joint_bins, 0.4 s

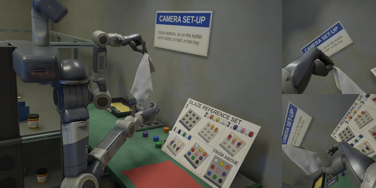R joints 90 26 -111 119 20 -13 99, 484 -51 251, 39 92 10, 92 -39 -1, 46, tips 15 16 125, 24 78 125, 6 78 125, -10 40 66, -22 39 59. L joints -16 67 -6 112 -15 -96 9, 548 93 488, 74 -7 -67, -68 -4 -74, 0, tips 16 -40 123, 25 -47 125, 6 -44 124, -10 -43 56, -22 -41 51. Torso joints 608. Base. Camera -177 -1061 627, 51 82 -26, 85 -52 6

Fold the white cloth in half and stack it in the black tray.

95 167 136 98 158 181 142 124 128 128 128 128 128 128 128 128 128 128 128 128 128 128 128 142 129 164 126 203 129 96 0 128 128 128 128 128 128 128 128 128 128 128 128 128 128 128 128 128 128 128
